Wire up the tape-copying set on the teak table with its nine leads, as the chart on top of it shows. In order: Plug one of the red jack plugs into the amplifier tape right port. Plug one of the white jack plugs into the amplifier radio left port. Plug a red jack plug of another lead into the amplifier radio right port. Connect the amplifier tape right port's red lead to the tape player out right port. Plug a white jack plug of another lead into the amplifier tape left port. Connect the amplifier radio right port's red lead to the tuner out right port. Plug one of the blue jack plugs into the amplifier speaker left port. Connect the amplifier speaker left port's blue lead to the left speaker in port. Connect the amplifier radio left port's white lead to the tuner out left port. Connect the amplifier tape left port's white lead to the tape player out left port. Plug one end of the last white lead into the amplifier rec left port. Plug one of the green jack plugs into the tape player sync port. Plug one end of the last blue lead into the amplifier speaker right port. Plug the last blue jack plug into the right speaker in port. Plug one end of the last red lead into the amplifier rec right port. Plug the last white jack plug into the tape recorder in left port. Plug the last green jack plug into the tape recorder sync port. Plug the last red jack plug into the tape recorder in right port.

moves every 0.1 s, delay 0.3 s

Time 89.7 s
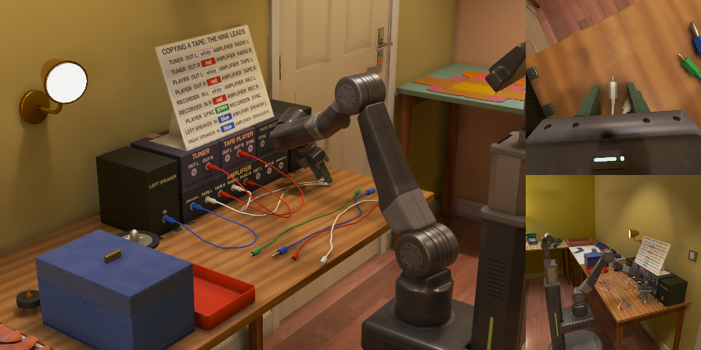C521 R544730852544586525551499414045e558638767

R500501500500501500466
hold
R500499500501500500500
hold
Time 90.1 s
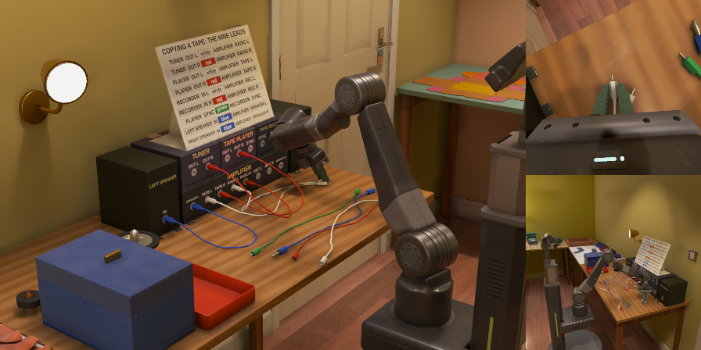C521 R544730852543587525551500414012e559638767

R501493498500499500500
R502483495500498500500
R506475486500495500500
R513473471500491500500
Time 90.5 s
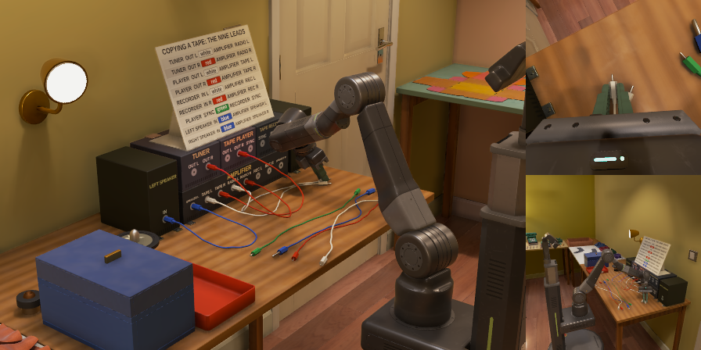C521 R543730852543587525550500414011e558638767

R518475459500488500500
R518480453500487500500
R515486450500487500500
R512488448500486500500
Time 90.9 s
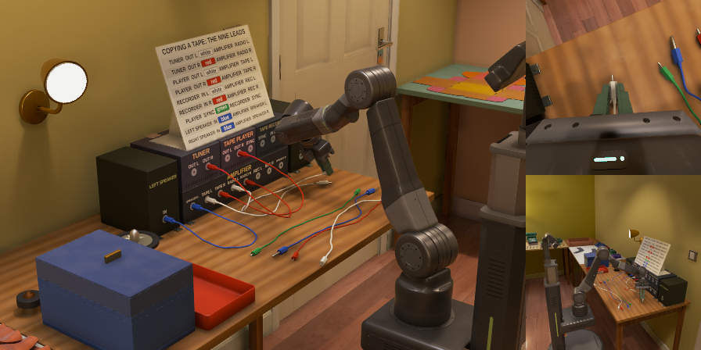C521 R547720844541587529559500419011e564631759

R508489447499485500500
R504489447499485500500
R501490446499485500500
R497490446500484500500
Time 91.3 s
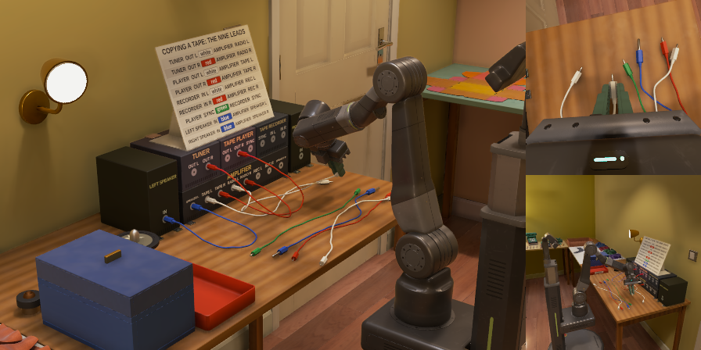C521 R553714823534586538574500433011e579621738

R493490447500484500500
R489490447499483500500
R485489448499483500500
R481489449499482500500
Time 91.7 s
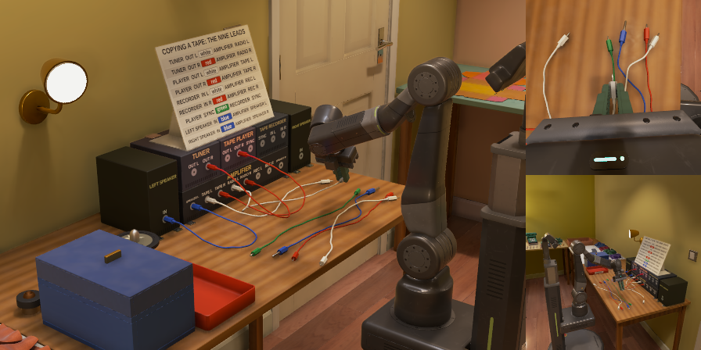C521 R553710800524586545588500452011e596618720

R477489450499481500500
R473488452499481500500
R468488455499481500500
R464488458498481500500
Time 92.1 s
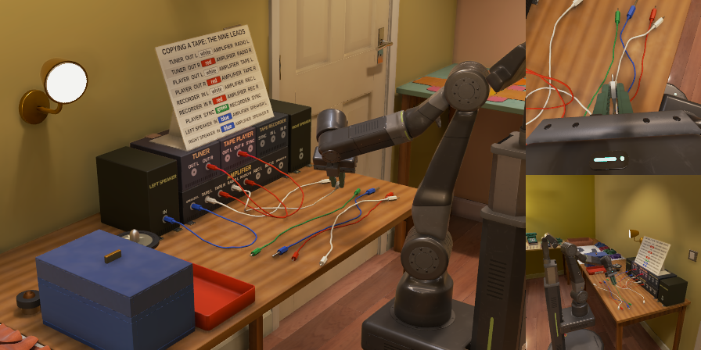C521 R547706781514586549596500473011e614619714

R461488463499480500500
R458487468499480500500
R454487473499480500500
R451488479499480500500
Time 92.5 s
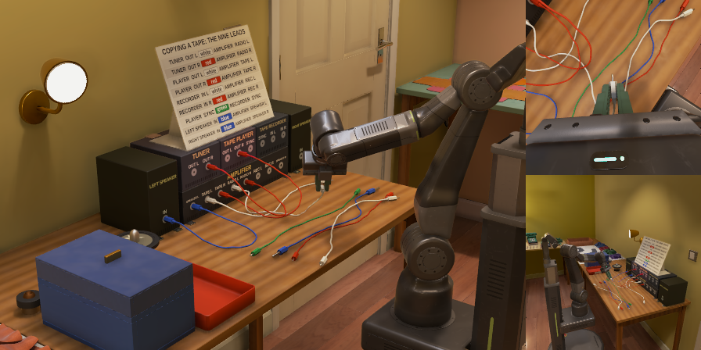C521 R533701760498586550600500505011e620620719

R449489486500480501500
R447489493500480501500
R445490501500481501500
R444491509500482500500
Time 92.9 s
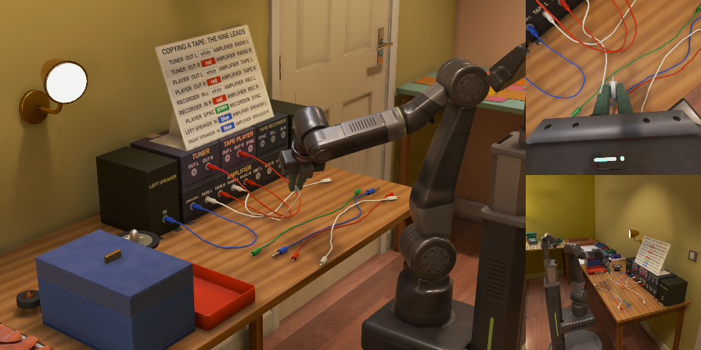C521 R514695749484587547594499534011e612619721

R446493517500483500500
R449496523500484501500
R452499528500486501500
R455501533500487501500
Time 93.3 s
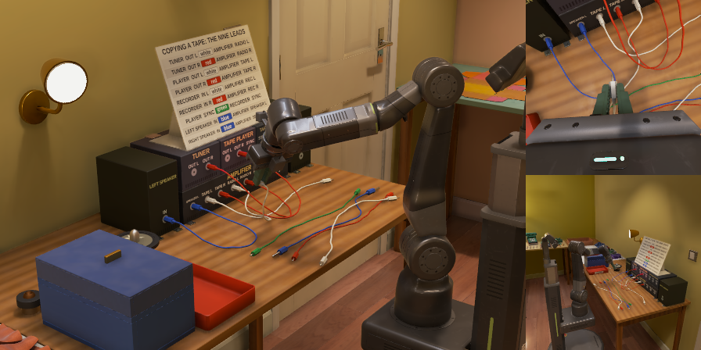C521 R490692750472587541581499558011e597618719

R458505536500489501500
R461508537500491501500
R468510532501493500500
R477509524501496500500
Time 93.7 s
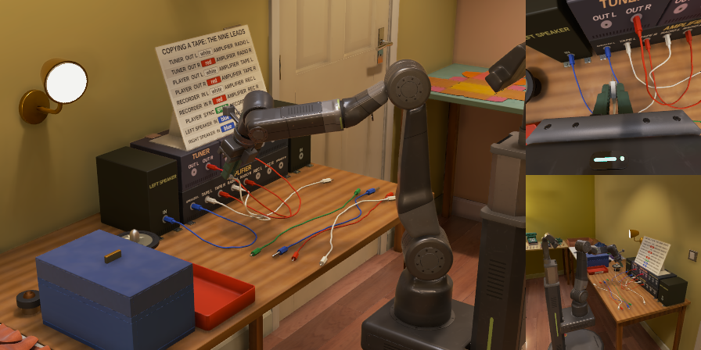C521 R470692763463587533568500574011e580620720

R487506514500498501500
hold
R501500501
hold
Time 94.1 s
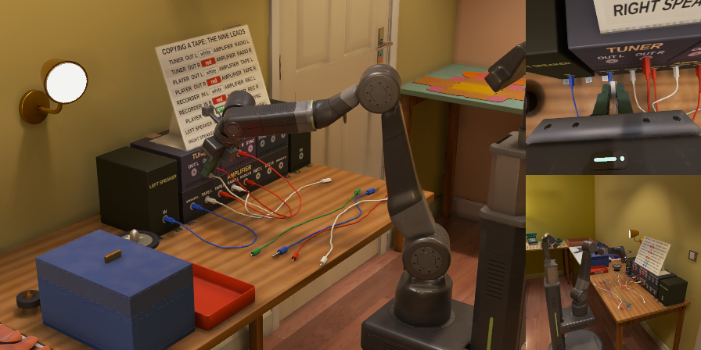C521 R457696775461587531561500579011e565623725

hold
hold
hold
hold
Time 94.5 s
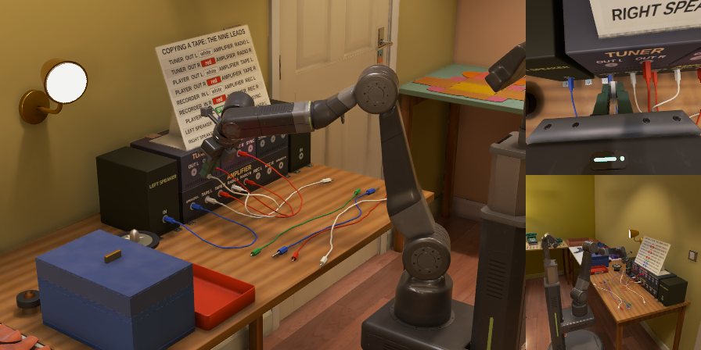C521 R457696775460587530561500579011e564624726

R496498503
R491498507500500499500
R490500508
R491500507
R492498507501500501500
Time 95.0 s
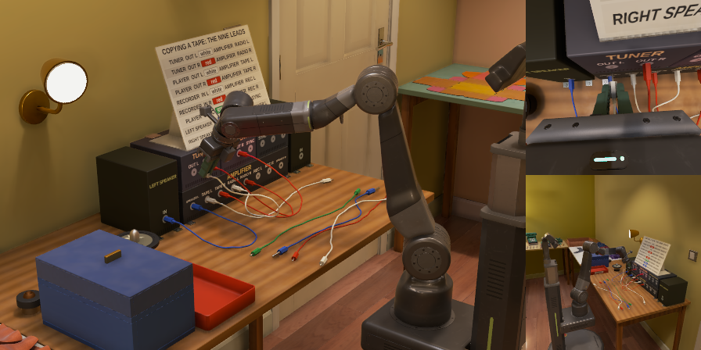C521 R455696776460587530561500579011e563624726

R491498508502500503500
R489498509502500504500
R487498510503500505500
R487498510
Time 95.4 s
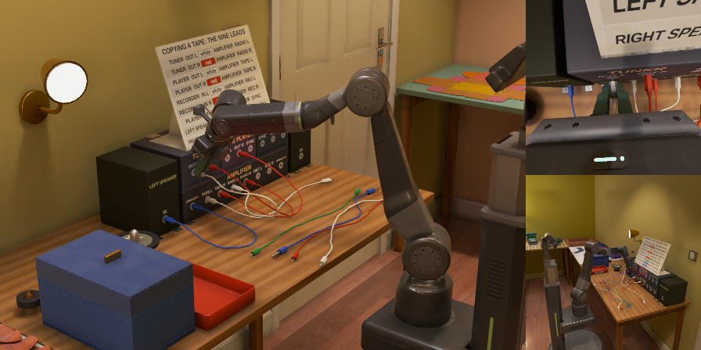C521 R452696779462587530561499579011e558626727

hold
hold
R495498504501500502500
R499498501500500501515
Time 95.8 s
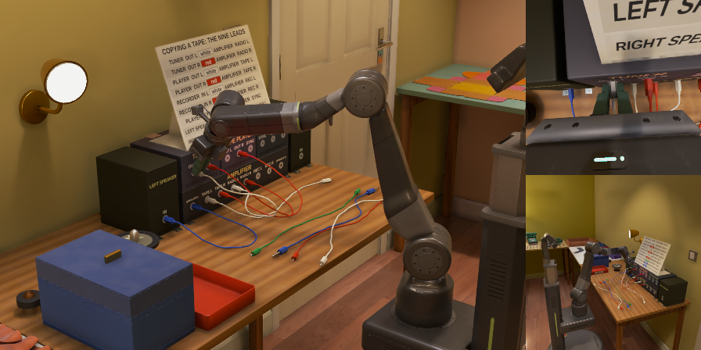C521 R451696780461587531561499579011e557627728

R500498500500500501500
hold
R499498501
hold
hold
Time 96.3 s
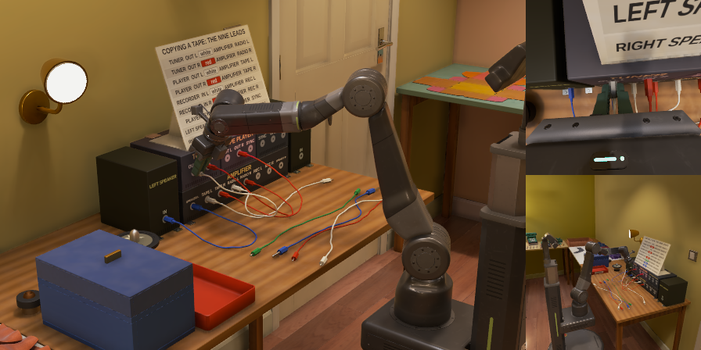C521 R451696780462587530561499579011e557626728

R502498500
R506490498500501500500
R512482497500504500500
R521478502500510500500
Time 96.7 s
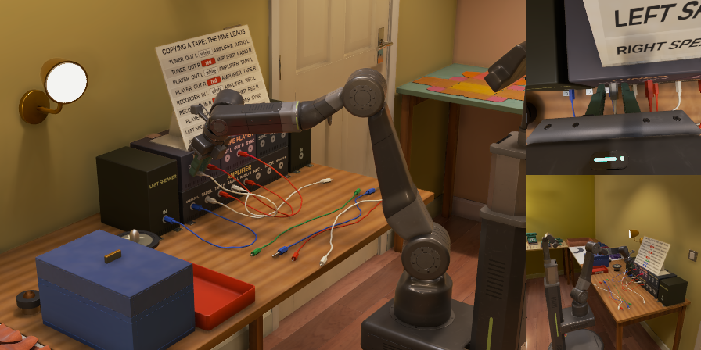C521 R450696780461587530561500579026e557626728

R530481510499516500500
R536486518499519500500
R539490522499520499500
R541493525499520499500
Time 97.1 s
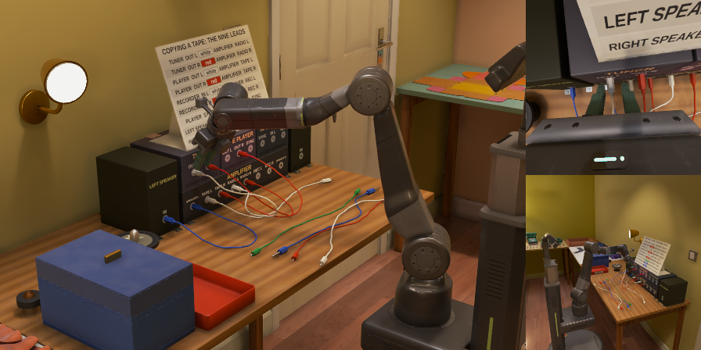C521 R455690780463587533566500575026e561625727

R542496528499520499500
R544498530499519499500
R545501531499519499500
R545504531499520499500
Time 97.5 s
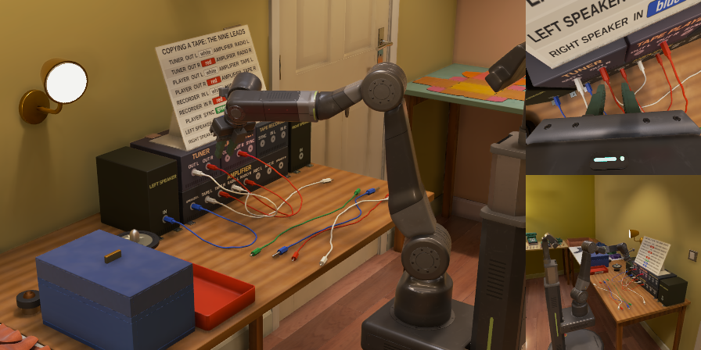C521 R471686788474588540585500553026e569622727

R543507531500520499500
R540510530500520500500
R538511529499520500500
R535513528499520500500
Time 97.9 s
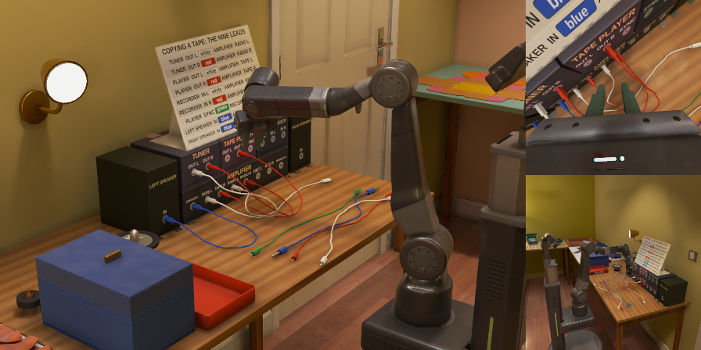C521 R489686802487589544596500527026e574621728

R533514526499520499500
R530515524499519500500
R528516522499519500500
R526517521499520500500
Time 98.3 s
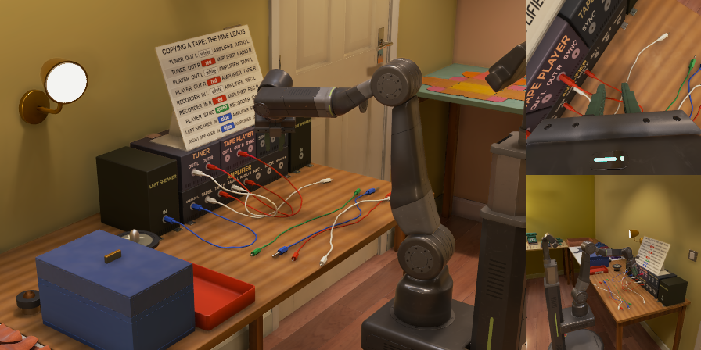C521 R504690813499589545600500501026e575621732

R525517520499520500500
R523517519499520500500
R522517518500519500500
R520518517500519500500
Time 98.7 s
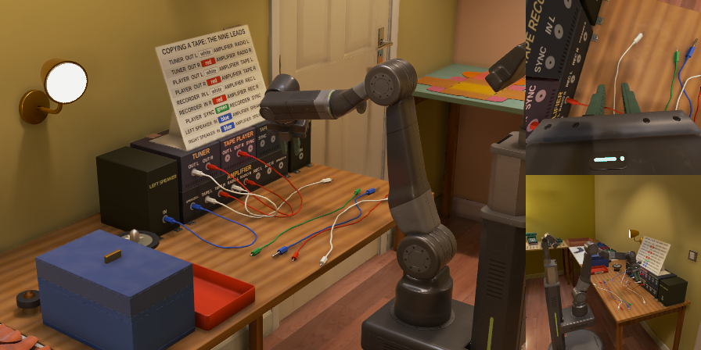C521 R516697823512590542596500473026e573623737

R520518516499520501500
R519517515499520501500
R518517514499519501500
R516518513500519500500
